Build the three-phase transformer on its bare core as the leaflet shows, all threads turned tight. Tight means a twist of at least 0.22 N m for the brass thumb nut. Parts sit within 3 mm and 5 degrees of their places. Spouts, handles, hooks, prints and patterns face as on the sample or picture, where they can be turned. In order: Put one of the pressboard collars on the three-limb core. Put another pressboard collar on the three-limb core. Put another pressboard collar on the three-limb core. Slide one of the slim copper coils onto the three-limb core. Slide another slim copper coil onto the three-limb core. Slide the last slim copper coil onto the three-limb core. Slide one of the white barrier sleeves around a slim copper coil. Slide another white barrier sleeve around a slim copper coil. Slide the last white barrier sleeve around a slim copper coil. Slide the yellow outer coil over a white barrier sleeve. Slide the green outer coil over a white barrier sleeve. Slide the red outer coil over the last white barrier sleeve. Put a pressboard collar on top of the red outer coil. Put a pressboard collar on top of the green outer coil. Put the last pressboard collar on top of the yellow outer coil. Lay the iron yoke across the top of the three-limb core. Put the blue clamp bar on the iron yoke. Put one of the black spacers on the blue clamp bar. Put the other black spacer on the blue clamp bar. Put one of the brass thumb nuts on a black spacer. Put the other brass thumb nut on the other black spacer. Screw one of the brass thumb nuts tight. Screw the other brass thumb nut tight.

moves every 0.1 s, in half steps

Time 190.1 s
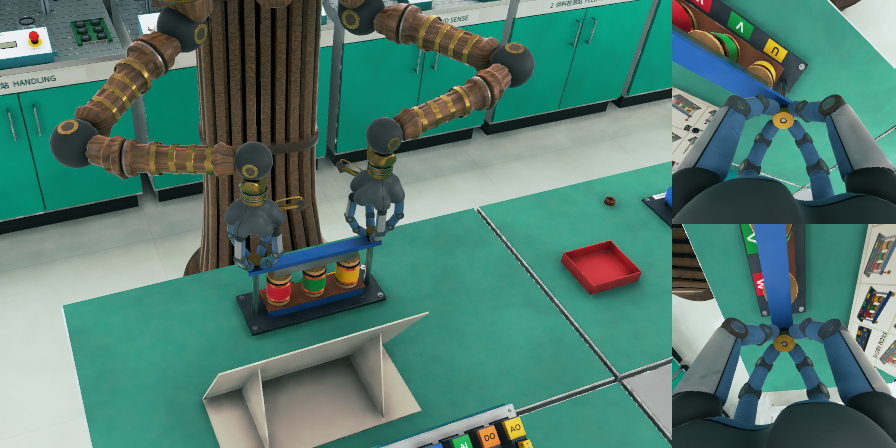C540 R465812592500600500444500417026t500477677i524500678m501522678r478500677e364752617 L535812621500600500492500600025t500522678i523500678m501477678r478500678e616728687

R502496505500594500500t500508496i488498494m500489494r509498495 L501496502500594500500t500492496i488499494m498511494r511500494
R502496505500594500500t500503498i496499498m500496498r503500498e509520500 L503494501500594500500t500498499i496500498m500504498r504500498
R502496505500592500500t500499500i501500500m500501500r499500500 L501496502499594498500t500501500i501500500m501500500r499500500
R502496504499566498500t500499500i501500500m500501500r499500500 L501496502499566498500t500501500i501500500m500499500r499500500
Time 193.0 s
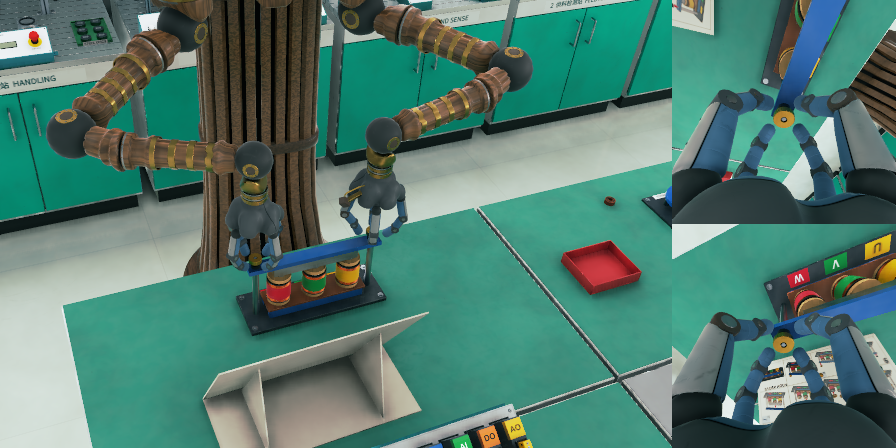C540 R465812593500600500574500433048t500466679i534500679m500534679r466500679e363745616 L535812621500600500400500505048t500534679i533500678m500466679r466500679e616731687

R499498503500406500500e503486497 L499500503498406501500
R499498503500408500500 L500498504500406500500
R499498503500408500500e503486497 L501498502500404500500
R501498502498406501500 L499498503500404500500
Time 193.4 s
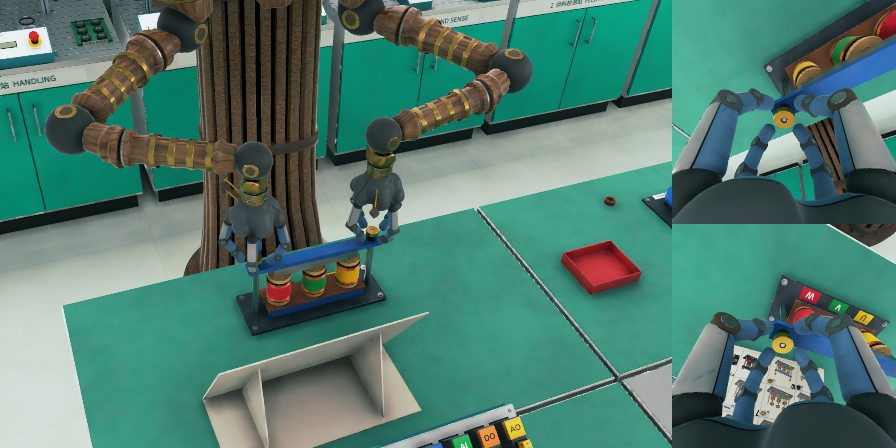C540 R465812593500600500600500506048t500466679i534500679m500534679r466500679e363742616 L535812621500600500428500431048t500534679i533500678m500466679r466500679e616733687

R500498500498406501500e503486497 L499498503500406500500
R501498502500406500500 L499498503500406500500
R499498503500406500500 L501500502500406500500
R499498503500406500500e505492498 L501498502500406500500
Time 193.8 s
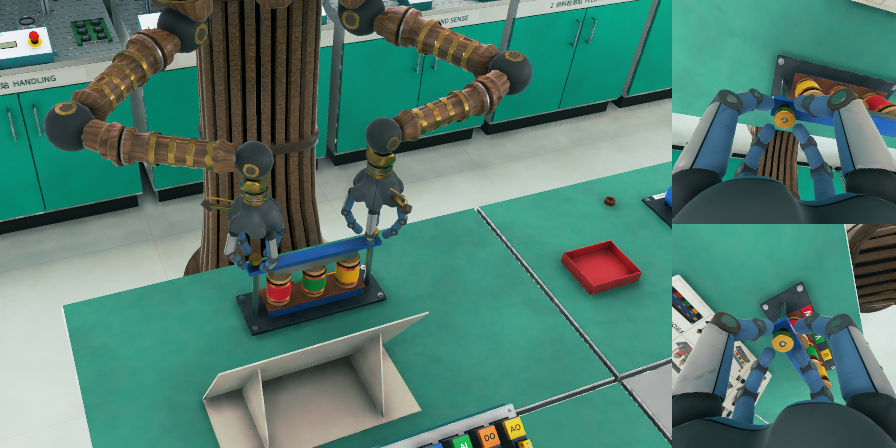C540 R465812593500600500571500570048t500466679i534500679m500534679r466500679e363740616 L535812621500600500490500400048t500534679i533500678m500466679r466500679e616734687

R499498503500406500500 L499498503500406500500e500516500
R499498503500406500500 L499498503500406500500
R501500502500406500500e505494498 L499500503500406500500
R501498502500406500500 L500498500500406500500
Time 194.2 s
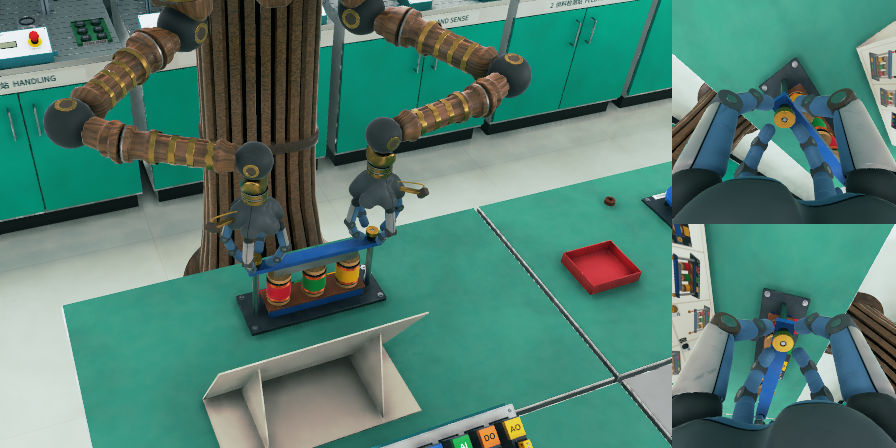C540 R465812592500600500507500600048t500466679i534500679m500534679r466500679e363737615 L535812621500600500558500419048t500534679i533500678m500466679r466500679e616736687

R499498503500406500500e502490499 L501500502500404500500e499516498
R499500503499406498500 L499500503500404500500
R501498502499406498500e505494498 L499498503500406500500
R499496503500406500500t500503500i497500500m500497500r503500500 L499498503500406500500t500497500i498500500m500503500r503500500
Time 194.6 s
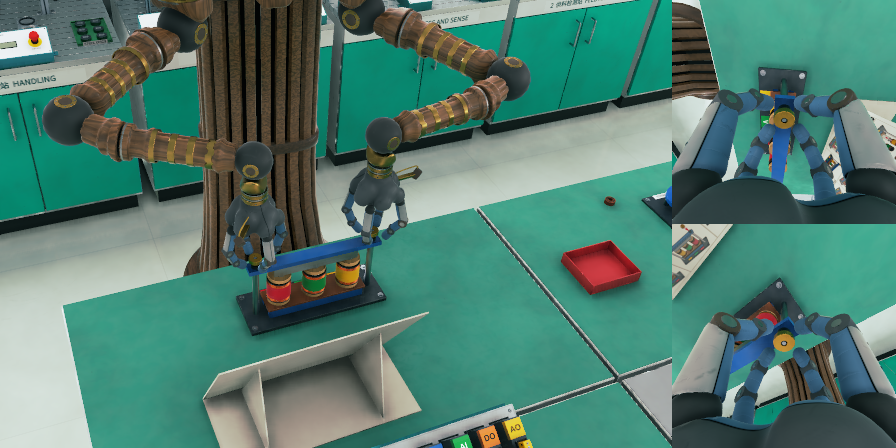C540 R465812592500600500440500580048t500466679i534500679m500534679r466500679e363735615 L535812621500600500597500478048t500533679i533500678m500466679r466500679e616738687

R499498503500406500500t500508500i491500500m500491500r509500500e507494497 L499498503500406500500t500492500i492500500m500508500r509500500
R499498503500408500500t500511500i488500500m500488500r512500500 L501498502500408500500t500489500i489500500m500511500r512500500
R501498502500438500500t500504500i497500499m500498499r502500499 L501498502500438500500t500493500i492500500m500508500r508500500
R501498502500476500500t500505498i493500497m500493497r507500497 L501500502500476500500t500497499i495500498m500506498r506500498
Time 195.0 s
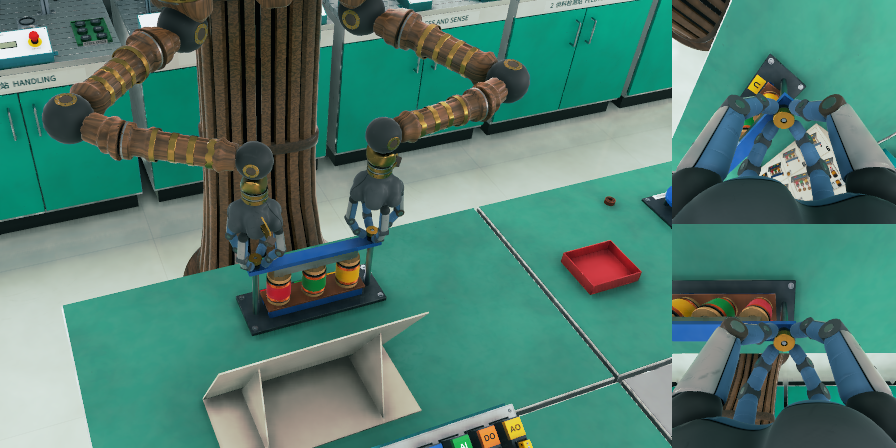C540 R465812592500600500407500537031t500474679i526501679m500525678r475500678e363734615 L535812621500600500595500532029t500524679i524501679m500475679r476500679e616740688

Rt500508496i488499494m500488494r512500494 Lt500494497i491500495m500510495r511500494
Rt500507497i489499496m500490496r510500496 Lt500492496i489499494m500512494r513501493
Rt500506497i490499495r508500496 Lt500493496i490499495m499510494r511501494
Rt500507497i489499495m500491496r509500496 Lt500494497m499510495
hold
R502496504 L502496504i491500496
hold
Li490500495
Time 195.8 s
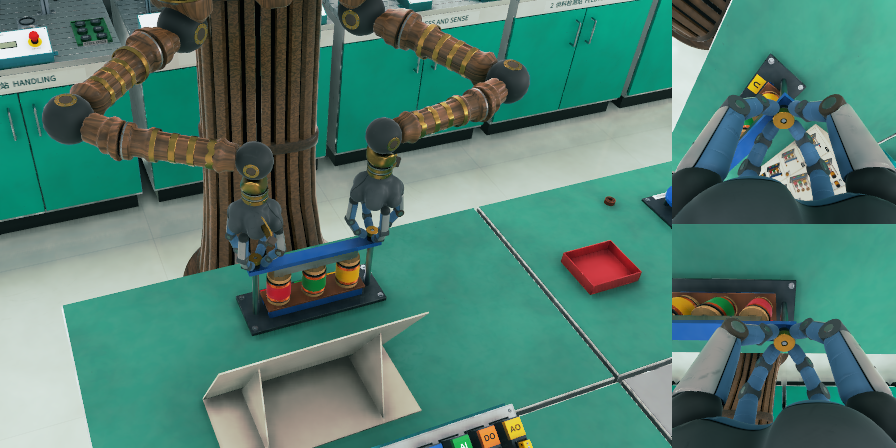C540 R465812592500600500407500537027t500476678i524501678m500523677r478500677e363734615 L535812621500600500595500532026t500522678i523500677m500477678r477500678e616740688

Li491500496
Li490500495
R500496504499514498500e502496499 L502496504500514500500t500492496i488500494m500514493r514500493
R500496504499552498500 L502496504500552500500t500491495i486500493m500515492r515500492
R500496504500582500500r508499496 L502496504500582500500
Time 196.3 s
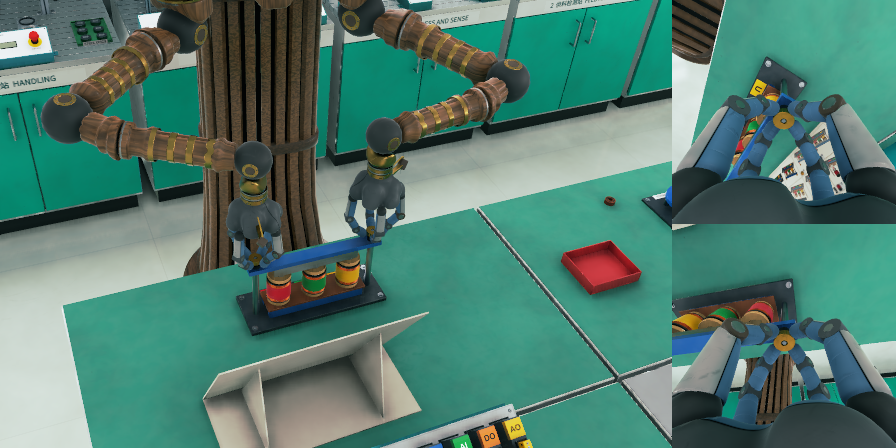C540 R465812593501600500420500560027t500476678i524500678m501522677r478500677e363734615 L535812621500600500600500507025t500522677i522500677m500477678r477499678e616740688

R501498502500594500500t500508496i486500493m499490495r510499495e505506498 L500496504500594500500
R501498502500594500500t500510495i484500492m499488494r512499494 L500496504500596500500r516501492
R500496504500576500500t500510494i483500491m499486493r513498493 L500496504498578501500
R500496504501550502500 L502496504498552501500
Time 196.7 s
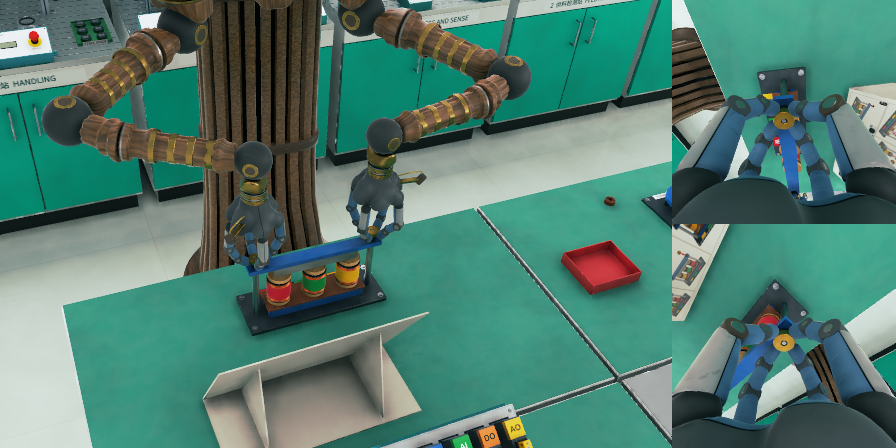C540 R465812593501600500469500595026t500476678i524500678m500521677r478500677e363736615 L535812621500600500585500448025t500522677i522500677m500477678r477500678e616738688

R500496504501534502500m500487493 L502496504500536500500
R499496503500530500500 L502496504500532500500
R499496503500530500500 L500496504499532498500e496504495
R499498503500500500500 L499498503500500500500
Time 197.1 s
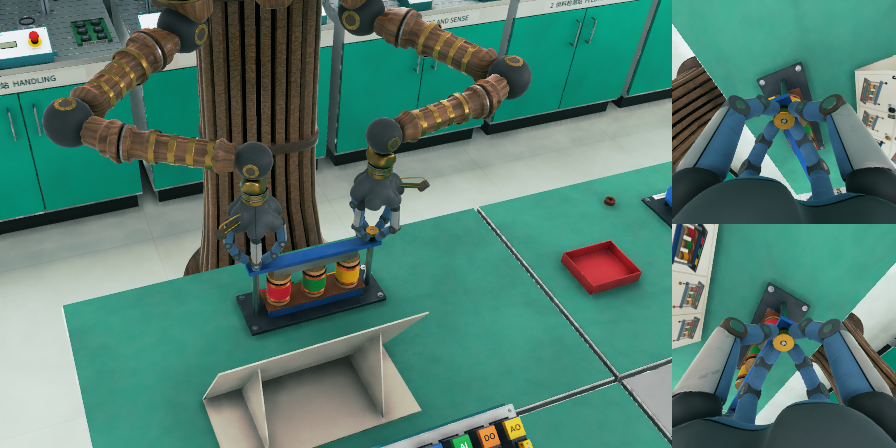C540 R465812593500600500489500599026t500476678i524500678m500521677r478499677e363737615 L535812621500600500572500431025t500522677i522500677m500477678r477500678e616737688

hold
hold
hold
hold
R500498504500506500500t500510495i485499492m501489494r513500493 L502498504500506500500i488500494m499514493r515501492
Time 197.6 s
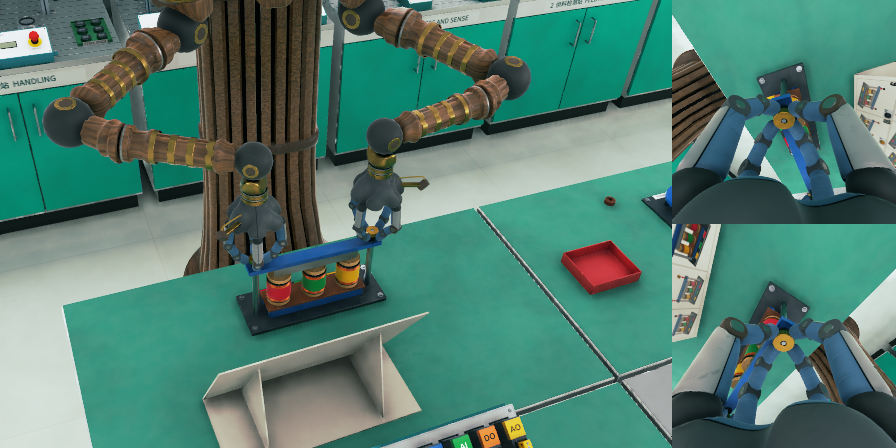C540 R465812593500600500484500599026t500476678i524500678m500521677r478499677e363737615 L535813621499600500576500435025t500522677i522501677m500477678r477500678e616738688

R500498504500540500500t500507497i490499495m501493497r508500496 L502498504500540500500t500494497i492500496m499509495r510501494
R499498503500576500500t500509496i488499494m501492496r510500495e504508498 L500498504500576500500i491500495m499511494r512500493
R499498503500592500500t500510495i486500493m501490495r512500494 L500498504498592501500t500492496i489500494m500513493r515500492
R499498503500596500500t500511495i485500492m501488494r514500493 L501498502498596501500t500490495i487500494m500514493r516499492
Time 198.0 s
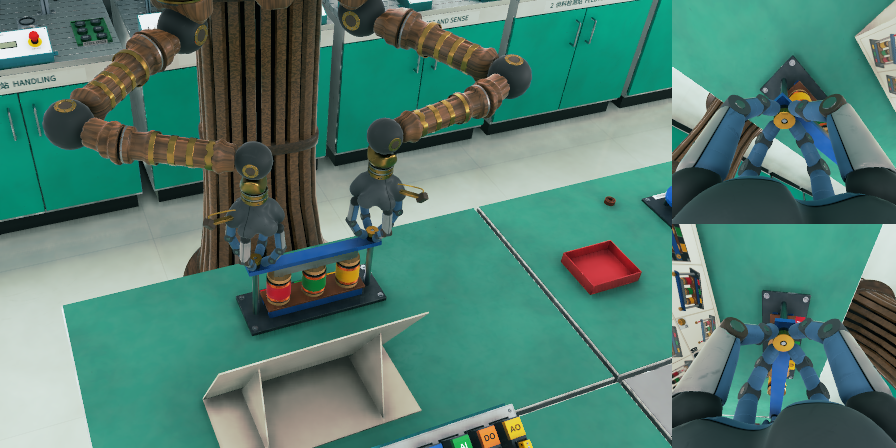C540 R465812592501600500530500595026t500475678i524500678m500521677r478499677e363738616 L535813621499600500539500408026t500523678i522501677m499477677r477501678e616737688

R500498504501596502500e504510498 L501498502499598498500
R500498504501596502500r514499493 L500498504499598498500
R498498505500596500500t500511494e508510499 L500498504498596501500i488501493
R498498505500596500500 L500498504498596501500
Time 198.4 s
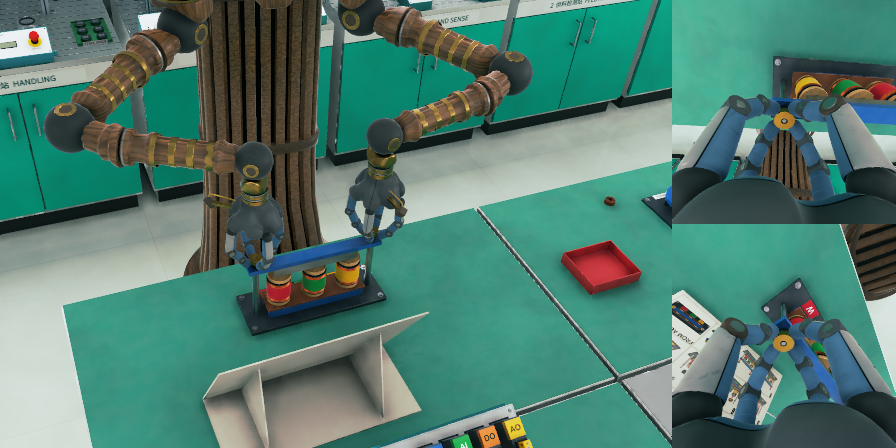C540 R465812592500600500590500544026t500476678i523500678m500522677r478500677e363740616 L535813621499600500460500408025t500522678i522501677m500478677r477500678e616734687

R498498505502596499500e502510499 L500498504500596500500
R499498507502596499500 L500498504500596500500
R499498507501596502500m501487493r515498492 L502496504500596500500
R501498506501596502500e510516498 L502498504497596499500
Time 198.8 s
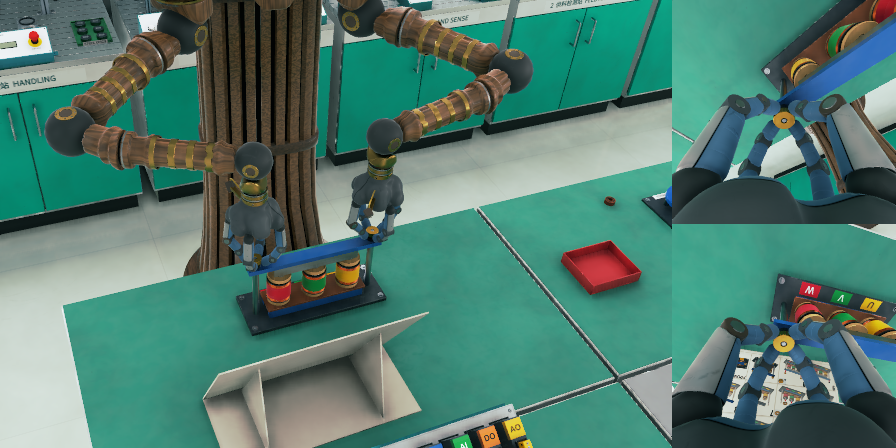C540 R465812592500600500597500474026t500476678i523500678m500522677r478500677e363743616 L535813621499600500409500458025t500523678i523501677m500478677r477500678e616733687

R501498506502596499500 L502498504497596499500
R499498507502594499500e504514500 L502498504500598500500
R500498509502594499500 L501498502500596500500
R501498508500596500500e506514499 L501498502500596500500
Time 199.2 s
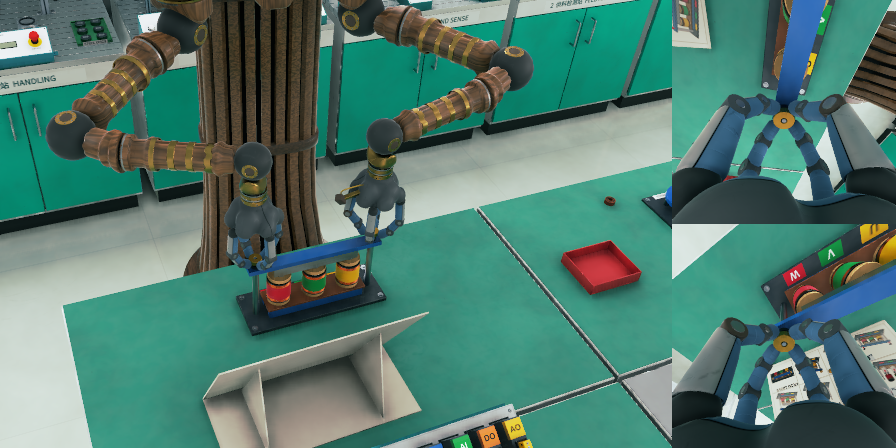C540 R465812592501600500556499417026t500477677i523501678m500522678r478500677e363746616 L535813621499600500404499529025t500523678i523501677m500478677r478500678e616731687

R501498508501596502500e510516498 L502498504497596499500
R501498508503596501500e508516499 L502498504498594501500i486499493r514501492
R503498507502596499500e504516500 L502498504500594500500
R503498507500596500500t500509496m500485492r515496492 L502498504499596498500
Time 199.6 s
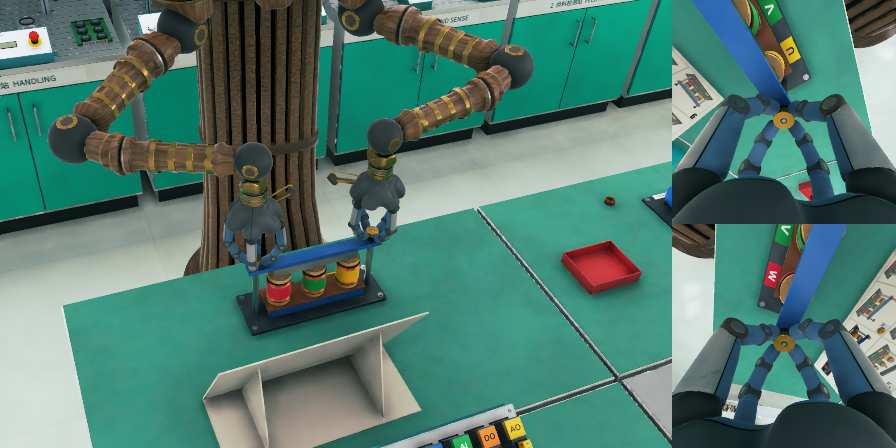C540 R465812592500600500487500401026t500477677i523501678m500522678r478500677e363748617 L535813621499600500447500585025t500522678i523501677m501478677r478500677e616730687

R503498507500596500500 L501498502499596498500
R502498505502594499500e507522501 L501498502500594500500
R502498505502594499500 L502498504500594500500
R502498505500596500500t500508496i487499494m500488494r512498494e507520501 L502498504498596501500t500491495i488500494m499511494r512501494e499506498
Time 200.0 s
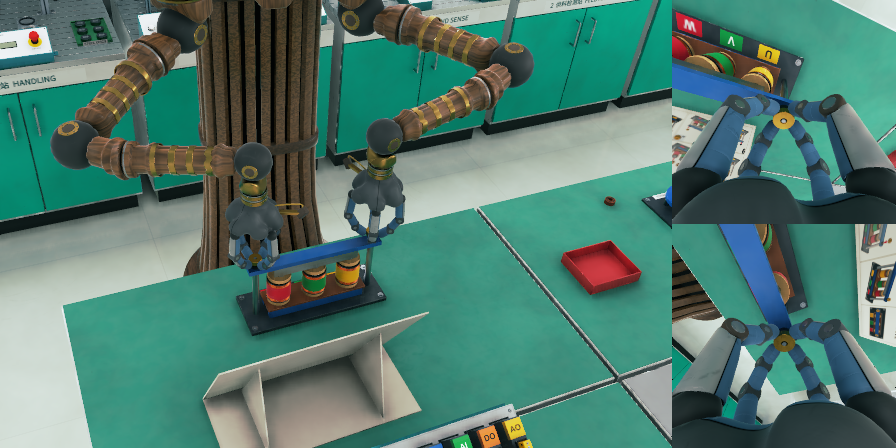C540 R465812592500600501425500434026t500477678i524501678m500522677r478500677e364753617 L535813621500600500516500599025t500522678i523501677m500477677r478500677e616728687

R502498505500596500500t500503499i494500498m500495498r505499498 L502498504498596501500t500496498i495500498m499505498r505500498
R502498505500596500500t500500499i500501500m500501500r499500500e507520501 L502498504499594498500t500501500i500501500m500500499r499500500
R504498505500570500500t500499500i501500500m500501500r499500500 L501498502499570498500t500502500i501500500m500499500
R503498503500532500500t500498500i501500499m499502500r498500500 L501498502500532500500t500502500i502501499m500499499r499501499
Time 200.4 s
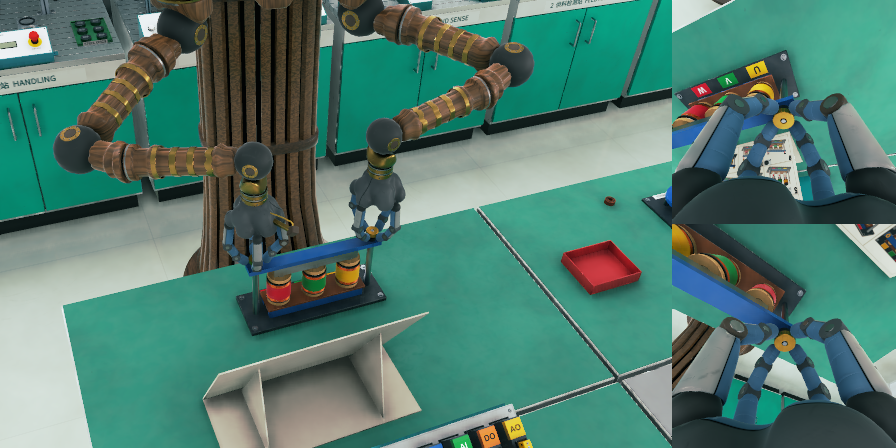C540 R465812593500600500401500486030t500475678i526501679m501525678r477500678e365756618 L535813621500600500568500573029t500524678i525500678m500475678r476500678e616728687

R502498504t500498500i501500499m499502500r498499500 Lt500502500m500499500r498500500
Rt500496500i504500500m499504500r495499500 Lt500505500i504501500m500496500r495500500
Rt500493500i507500500m499508500r492500500 Lt500508501i508500501m500492501r492500501
Rr492500501 Lt500507501r493500501
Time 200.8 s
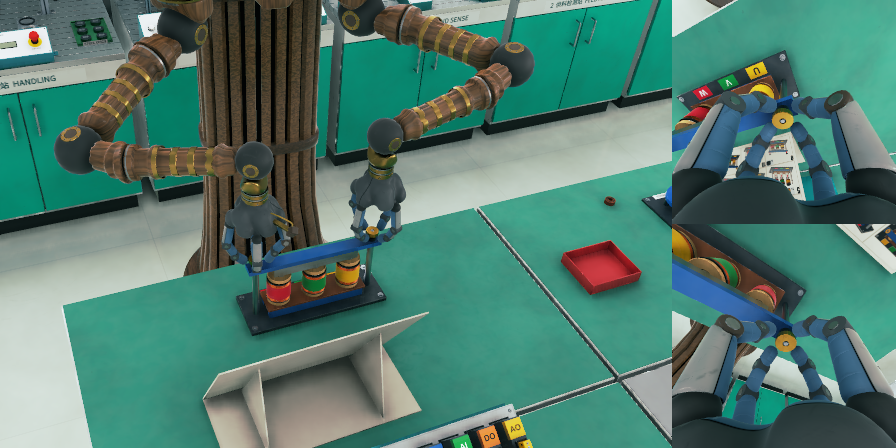C540 R465812593500600501401500487041t500469678i531501678m500530678r471500677e365757618 L536813621499600500569500573042t500531678i530501678m500469678r470500678e616728687

Rt500496501i504499501m500505501 Li505499501r495500501
R498500501r497500501 L496500502t500502500
Lt500501500
Rt500499500 Lr499500500
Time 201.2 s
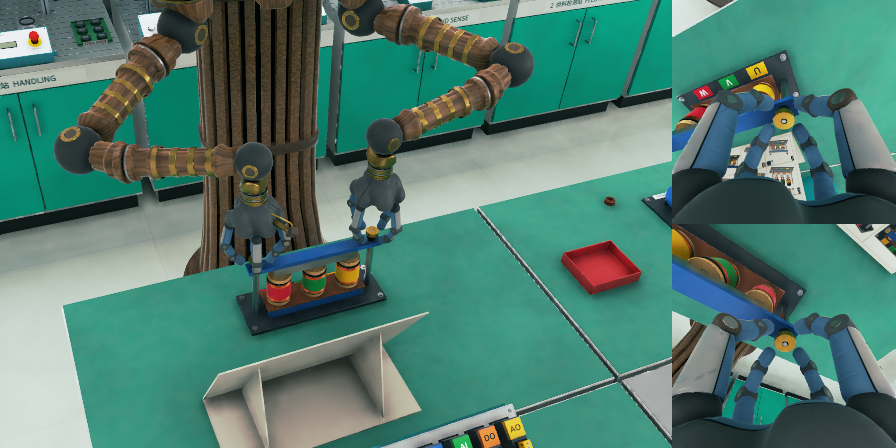C540 R465812593500600501401500487048t500466679i534500679m500534679r467500679e365757618 L535813621499600500568500573048t500534679i533500678m500466679r467500679e616728687

hold
L501498502
R499498503500492500500r499500500 L501498502500492500500
R499498503500456500500 L501498502500456500500
R501498502500422500500e500482496 L499498503500422500500
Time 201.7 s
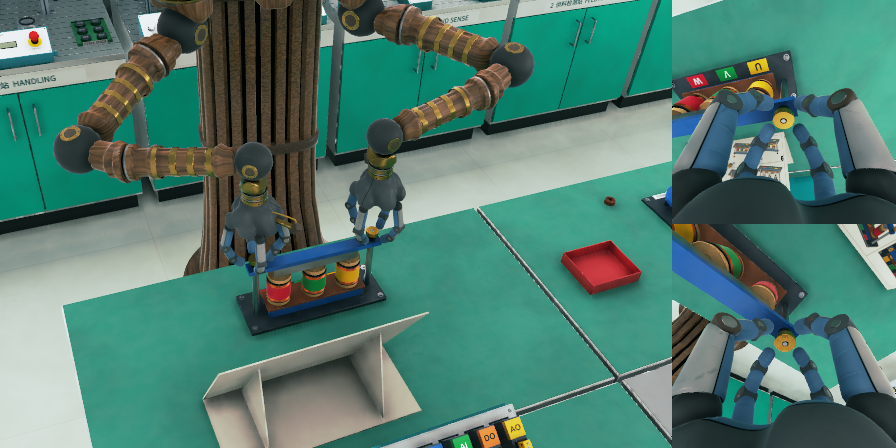C540 R465812593500600501404500473048t500466679i534500679m500534679r466500679e365756618 L535813621499600500558500582048t500534679i533500678m500466679r466500679e616728687

R501498502499408498500 L499498503500408500500
R499498503499406498500e498480496 L499498503500406500500e499512498
R499500503500406500500 L499500503500404500500
R500498500498406501500e502482495 L501498502500404500500
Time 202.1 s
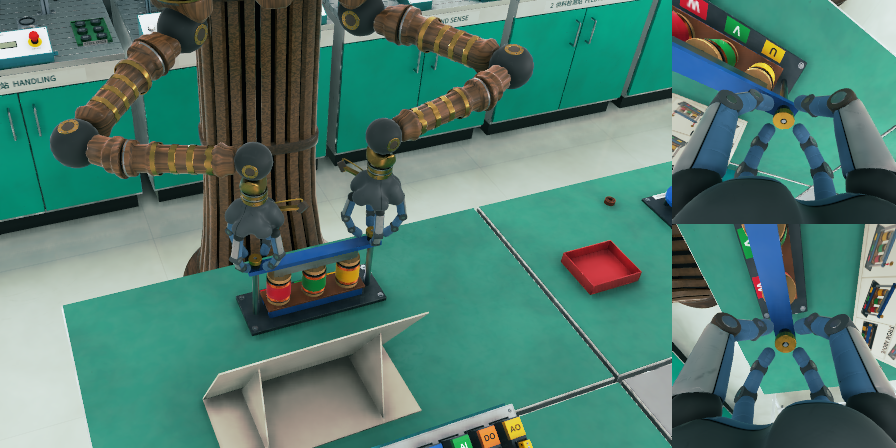C540 R465813593500600500452500412048t500466679i534500679m500534679r466500679e364752617 L535813621500600500481500598048t500534679i533500678m500466679r466500679e616729687

R501498502500406500500 L501498502500406500500
R499498503500406500500e498480496 L501498502501406502500
R499498503499406498500 L499498503501406502500
R499498503500406500500 L499498503500406500500
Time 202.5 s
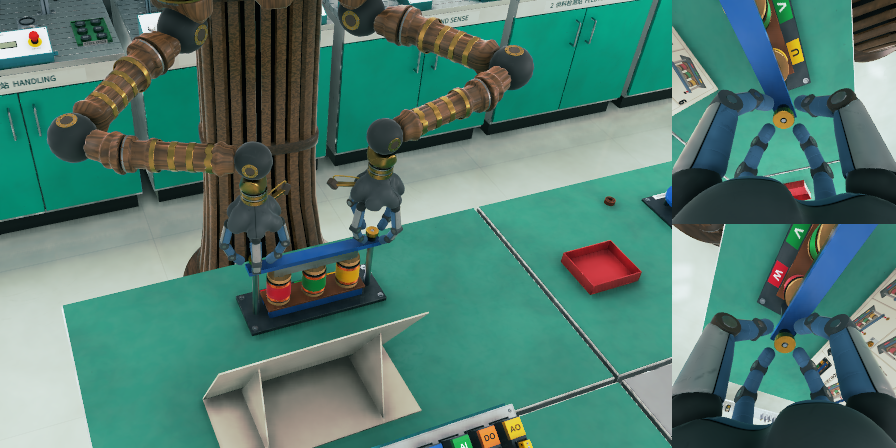C540 R465812593500600500522500402048t500466679i534500679m500534679r466500679e363748617 L535813621499600500421499562048t500534679i533500678m500466679r466500679e616730687

R501498502500406500500e505486496 L498498501500406500500
R501498502500406500500 L500498500500406500500
R499498503500406500500 L501500502500406500500e500514500
R499498503500406500500 L499500503500406500500
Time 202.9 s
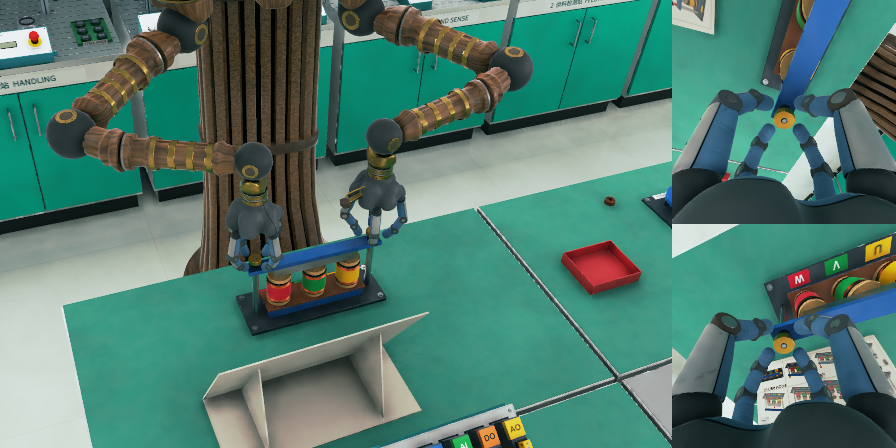C540 R465813593500600500575500434048t500466679i534500679m500534679r466500679e363745616 L535813621500600500400500504048t500534679i533500678m500466679r466500679e616731687

R501498502500406500500e505486496 L499498503500404500500
R501498502500406500500 L499498503500404500500
R499498503500406500500e503486497 L502500504500406500500
R499498503499406498500 L502498504500406500500
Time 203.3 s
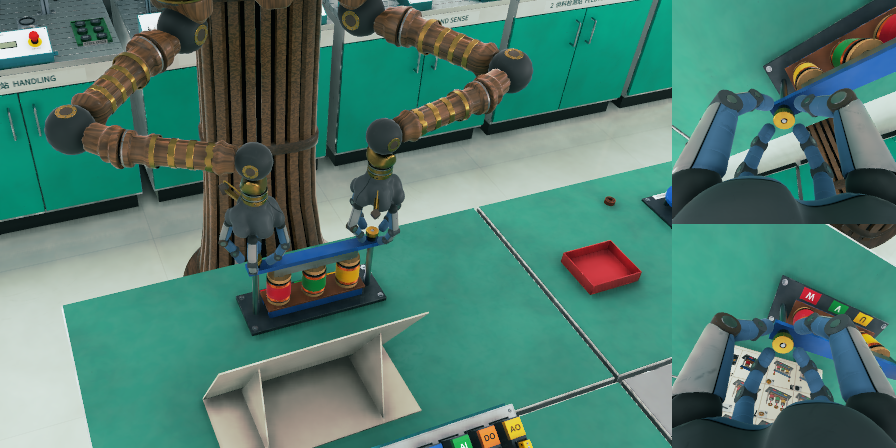C540 R465812593500600501600500508048t500466679i534500679m500534679r466500679e363742616 L535813621500600500429500430048t500534679i533500678m500466679r466500679e616733687

R499498503499406498500e505492498 L499498503501406502500
R501498502500406500500 L499498503501406502500
R501498502498406501500e505488498 L501500502500406500500e498514495
R499500503498406501500 L501498502500406500500
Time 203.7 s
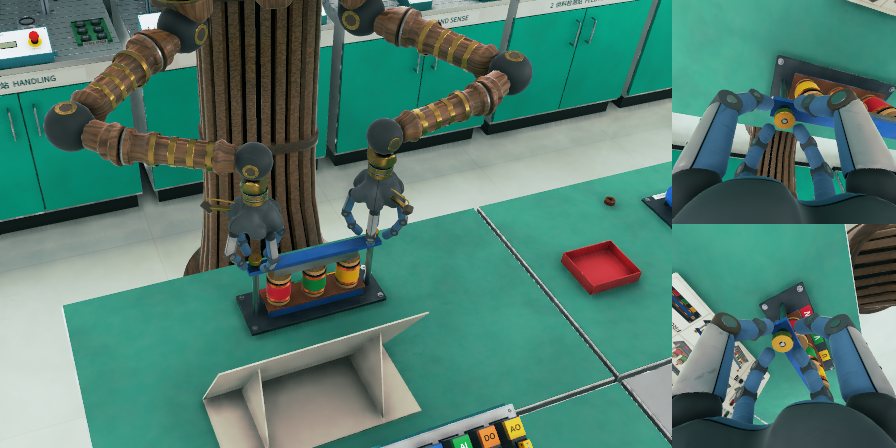C540 R465812593500600500570500572048t500466679i534500679m500534679r466500679e363740616 L535813621499600500492500400048t500534679i533500678m500466679r466500679e616734687

R499498503500406500500e505492498 L499498503500406500500
R499498503500406500500 L499498503502404499500
R501498502499406498500e505492498 L499500503502404499500
R501500502499406498500 L499500503500406500500
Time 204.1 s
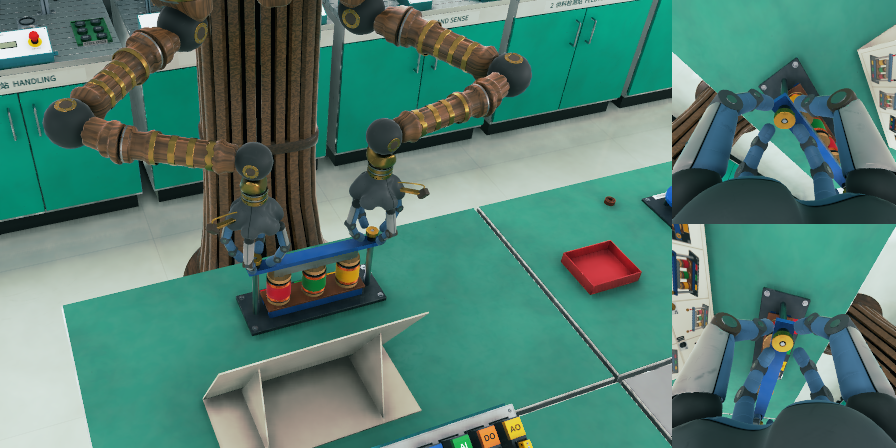C540 R465812593500600500506500600048t500466679i534500679m500534679r466500679e363737615 L535813621500600500560500420048t500534679i533500678m500466679r466500679e616736687

R499498503499406498500 L500498500500406500500
R499498503500406500500e503492497 L501498502501406502500e497520499
R499498503500406500500 L499498503501406502500
R501498502498406501500t500504500i495500500m500496500r503500500e507494497 L499500503500406500500t500497500i497500500m500504500r504500500
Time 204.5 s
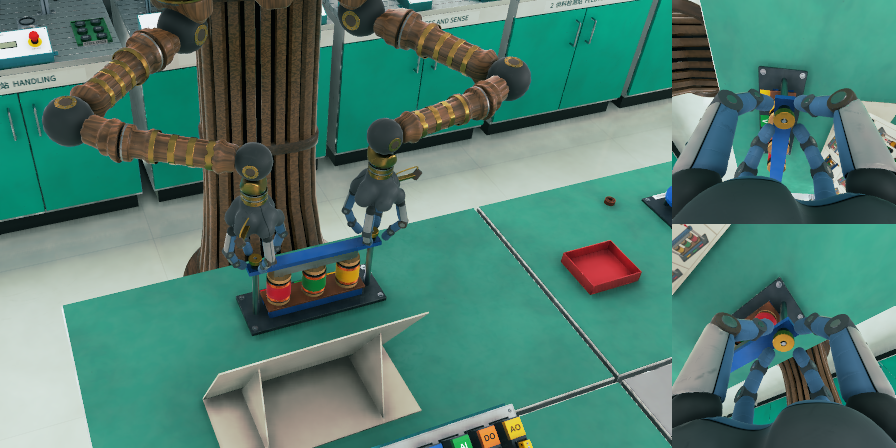C540 R465813593500600501439500579048t500466679i533500679m500534679r466500679e363736615 L535813621499600500598501480047t500534679i533500678m500466679r466500679e616739688

R501496502499406498500t500510500i490500500m500490500r509500500 L499498503502406499500t500491500i492500500m500509500r509500500
R499498503500410500500t500512500i488500500m500488500r511500500e504494498 L499498503502410499500t500489500i489500500m500512500r512500500e499516498
R498500501500442500500t500506500i494500499m500494500r511500500 L501500502500442500500t500497500i498500500m500502499r502500499
R501498502t500501500i498500499m500495500r505500500 L500498500500478500500t500496498i493500497m500508497r508500497
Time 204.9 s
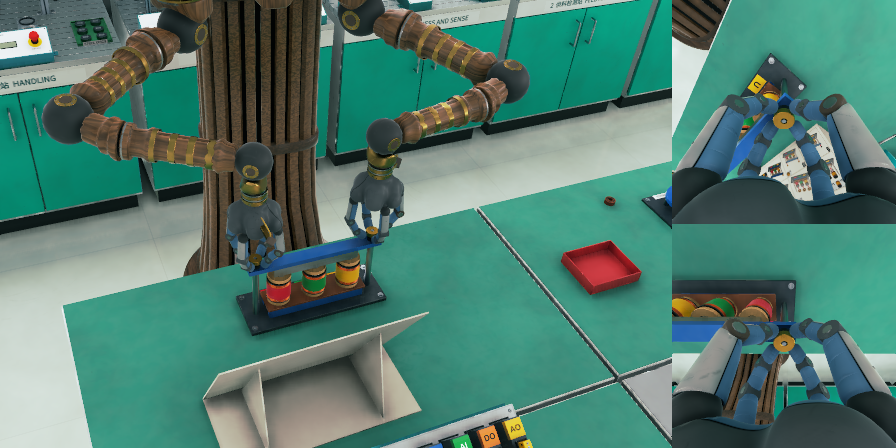C540 R465812592500600500407500537029t500475680i525501680m500524679r477500679e363734615 L535813621500600500595501532031t500525679i526500678m500475679r475500678e616741688

Rt500504498i495499497m500496498r502500498 Lt500492496i487500494m500513494r513500494
R499498503500500500500t500508496i489499495m500491495r506500496 Lt500488494i482500491m500519491r518500491
Rt500511495i484499493m500487493r510500494 Li484500492r516500492
Rm500488494 Lt500490495m500516492
Ri486499494
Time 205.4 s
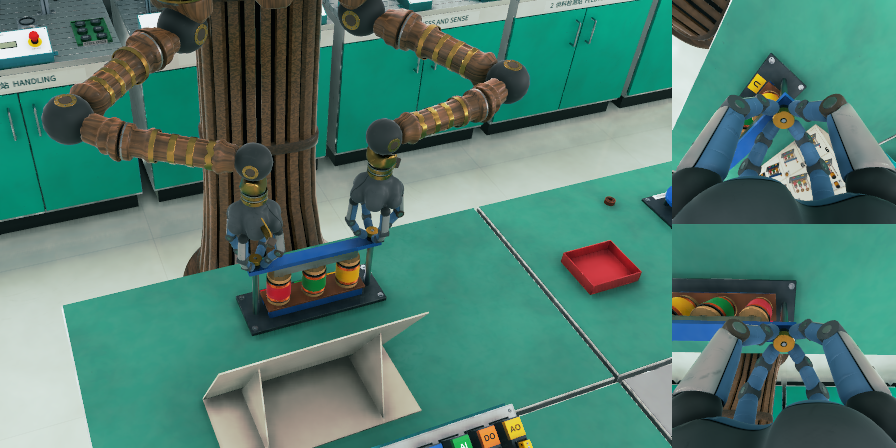C540 R465813592500600501407500537026t500477679i523501679m500522678r478500678e363735615 L535813621500600500595500532025t500523677i523500677m500478678r478500677e616740688

Rt500511495i485498493m501487493r511500494 L500498504t500494497i490500495m500510495r509500495
R500498504500518500500t500512494i482498491m501484492r514500493 L500498504500518500500
R500498504500556500500t500513493i481498490m501483491r515500492e504504498 L500498504500556500500
R500496504500584500500 L499498503498584501500t500492496i488500494m500513493r512500494
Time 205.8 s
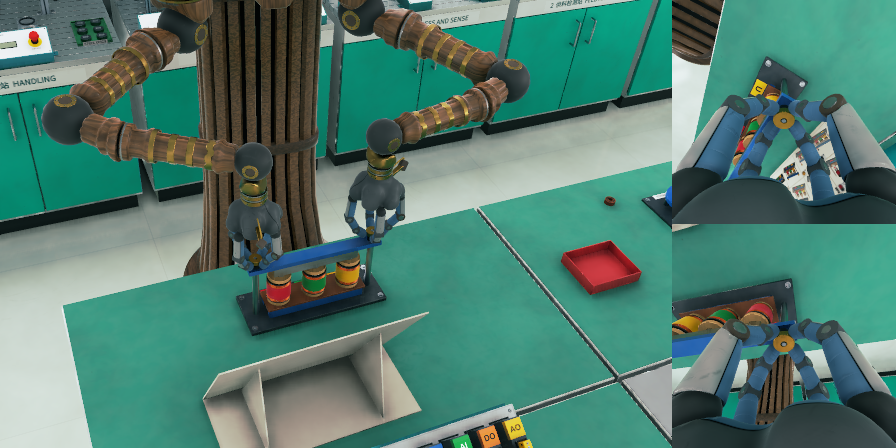C540 R465813592500600500421500561025t500477679i523500679m501521678r478500677e363735615 L535813621500600500600500505026t500523678i523500677m500478678r478500677e616740688

R500496504500594500500r514500493 L499498503498594501500t500491496i487500494m500514493r514500494
R500498504500594500500e504508498 L502498504499596498500t500490495i485500492m500516492r516499492
R499498503500594500500 L502498504499596498500
R499496503501594502500e505508498 L501498502500594500500
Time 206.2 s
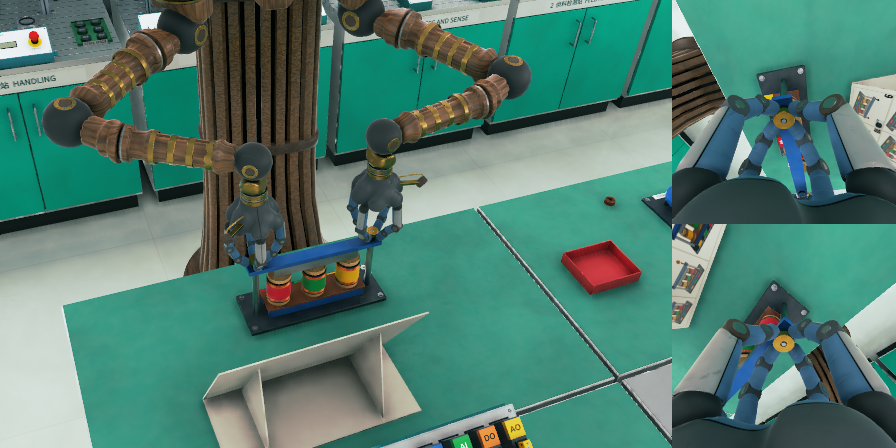C540 R465813592501600500480500598025t500477679i523500679m501521678r478500678e363737615 L535813621500600500578500438025t500523678i523500677m500478678r478500678e616737687

R499496503501594502500 L501498502500594500500m501516492
R499498503500594500500e502506499 L502498504498596501500
R500496504500596500500 L502498504498596501500
R498496505500596500500i482500490m500484491r514499492 L501498502497594499500
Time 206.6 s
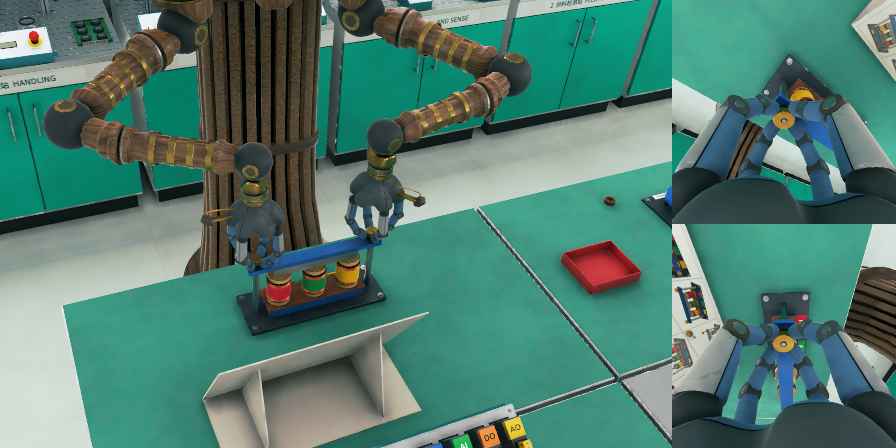C540 R465813592500600500542500591025t500477679i522500679m500521678r478500678e363738615 L535813621499600500526500404025t500523678i523500677m500478678r478500678e616735687

R499498503500594500500e502510499 L501498502497594499500
R498496505502594499500 L501498502499594498500
R500496504503594501500 L501498502500594500500
R500496504501594502500e504512498 L501498502498594501500
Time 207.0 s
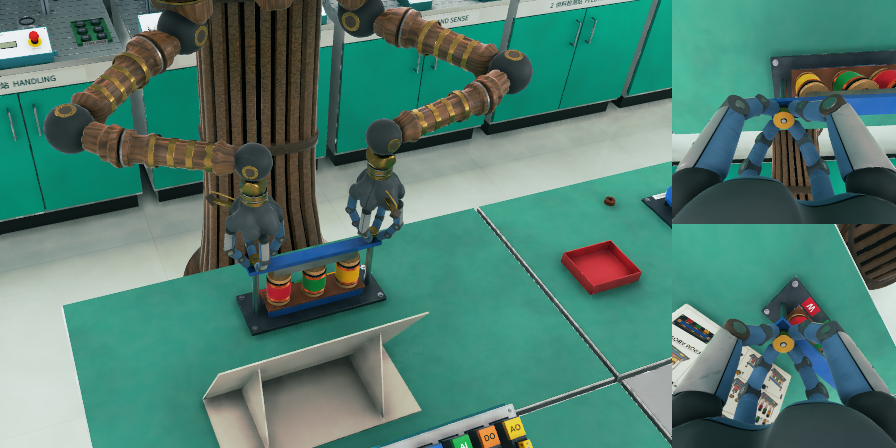C540 R465813592500600500594500533025t500477679i522501679m499521678r477499678e363741616 L535813621499600501449500414025t500523678i523500677m500478678r478500678e616733687

R498496505501594502500 L501498502498596501500
R498496505500594500500e506510499 L501498502497596499500
R498496505500594500500 L501498502497594499500e496500495
R498496505500594500500i483498491m502484491 L501498502500594500500
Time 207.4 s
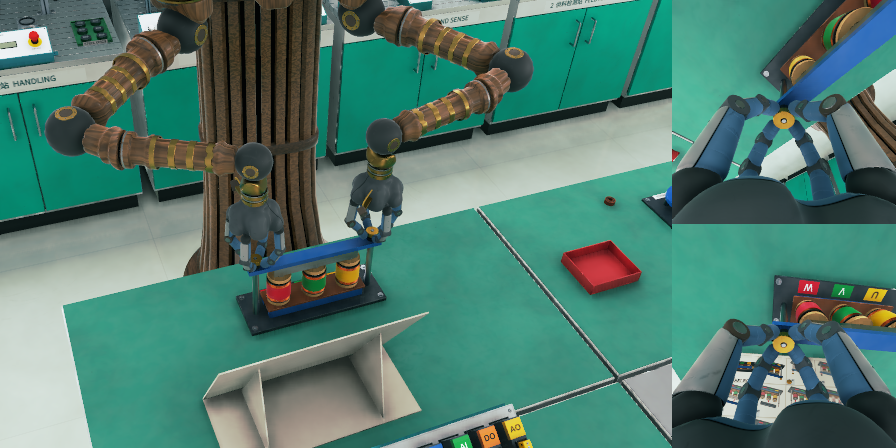C540 R465813592500600500593500463025t500478678i522501678m499522678r477500678e363743616 L535813621500600500405500469025t500523678i523500677m500478678r478500678e616732687

R500496504502594499500e504516500 L501496502500594500500
R500496504502596499500 L501498502498594501500
R501496506500596500500e506514499 L499498503498596501500
R501496506500594500500 L499496503498596501500
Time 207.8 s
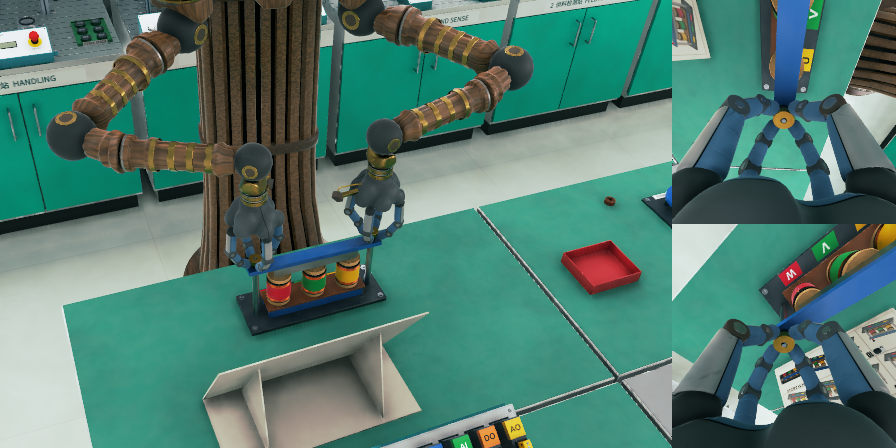C540 R465813592500600500545500411025t500478678i522501679m500522678r477500678e363746616 L535813621500600500408499540025t500523678i523500677m500478678r478500678e616730687

R500496504500594500500e506514499 L499498503498594501500e497504497
R500496504500594500500i483497491m502482491 L499498503498594501500
R501496506500594500500e506516499 L499496503499596498500
R500496504502594499500 L499496503499596498500
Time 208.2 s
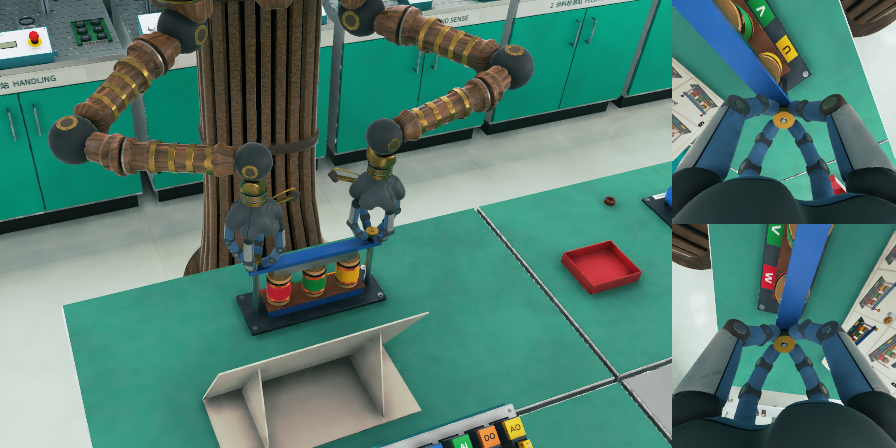C540 R465813592500600500475500403025t500478678i522501679m500522679r478501677e363749617 L535813621500600500457500590025t500523678i523500677m500478678r478500678e616730687

R500496504502594499500e509520500 L499498503500594500500
R501496506500594500500 L499498503498594501500
R501496506500594500500e509518500 L499496503498594501500
R500496504500594500500t500506497i490499496m500491496r507499497 L499496503500594500500t500495498i493500497m500508496r508500496
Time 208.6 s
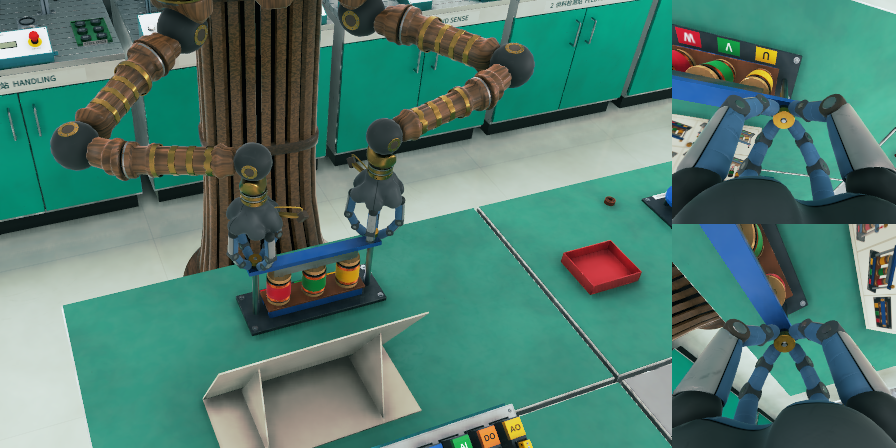C540 R465813592500600500418500443025t500478679i523500679m501522679r478501677e364754617 L535813621499600500527501596025t500523678i523500677m500478678r478500678e616728687

R502496504500594500500t500499500i499500500m499500500r499500500e511518500 L499498503500596500500t500501500i499500500m500501500r501500500
R502496504500582500500i501500500m500501500r499500500 L499498503500584500500i501500500m500499500r499500500
R500496504500548500500t500499500m500501500r498500500 L499498503500546500500t500501500i501500500m500499500r499500500
Rt500498500i501500499m499502500r498500500 L499498503500514500500t500502499i502500499m500498499r498500499
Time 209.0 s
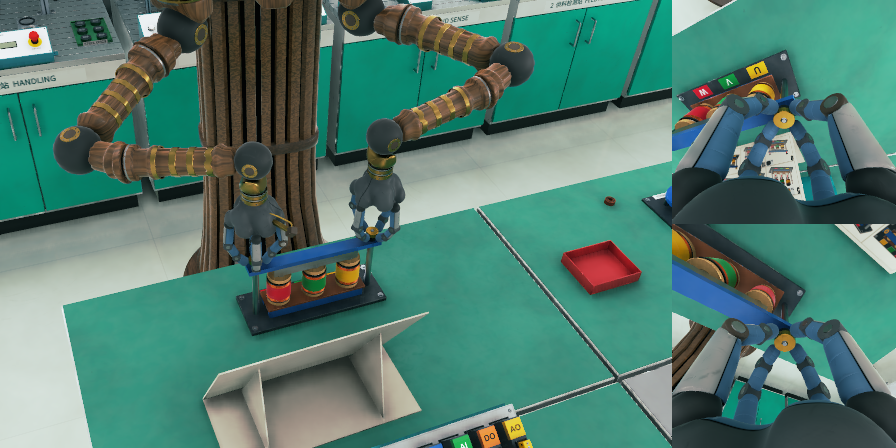C540 R465813593500600500401500487029t500476679i526500680m502524679r477501678e364757618 L535813621499600500569500573029t500525678i525500678m500476679r476501678e616728687

Rt500498499i501500499m499502499r497500500 Lt500502499i503500499m501497499r498499499
Rt500492500i508500499m499509500r491499501 Lt500508500i508500500m501491500r491499500
R501500502500496500500t500492500i510500499m499509500r491499501 L501498502500496500500t500507501i507500501
R501500502500468500500i507500499e507490495 L501498502500468500500i506500501m500494501r493500501e499512498
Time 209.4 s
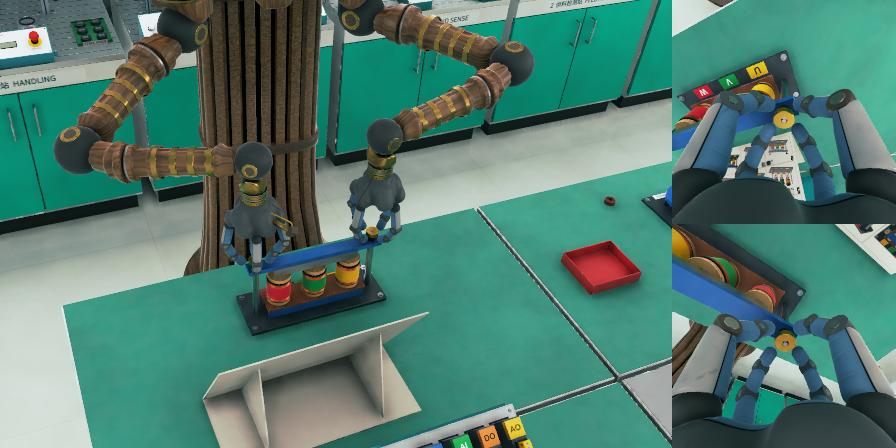C540 R465813593500600500401500486043t500469679i532500679m500531679r469500678e364757618 L535813621499600500568500573043t500532678i531500678m501469678r469500678e616728687

R501498502500430500500i502500500 L501500502500430500500t500502501i503500501
R500496500500410500500t500499500e498476495 L499500503500410500500
R498498501500406500500 L499498503500406500500
R499498503500406500500 L499498503500404500500
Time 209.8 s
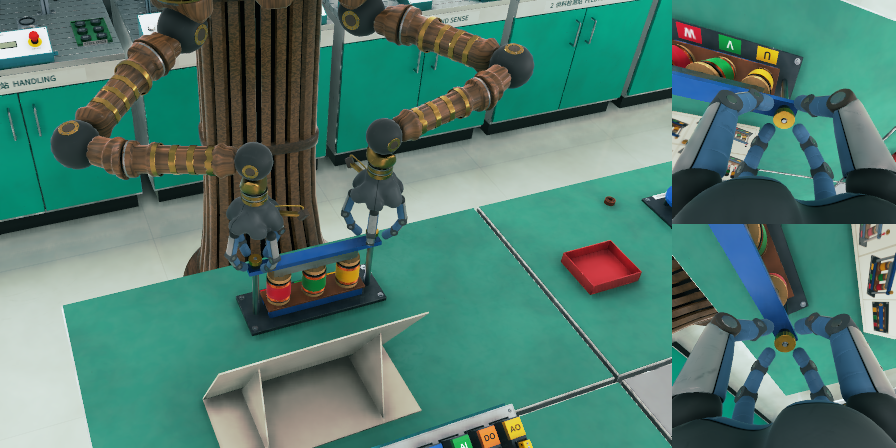C540 R465813593500600500433500426048t500466679i534500679m500534679r466500679e364753617 L535813621499600500505500600047t500534679i534500679m501467679r466500678e616729687

R499498503500406500500e500482496 L501498502500404500500
R499498503500406500500 L501498502500406500500
R499498503500406500500e503484497 L501498502501406502500
R501498502500406500500 L499498503501406502500e499512498
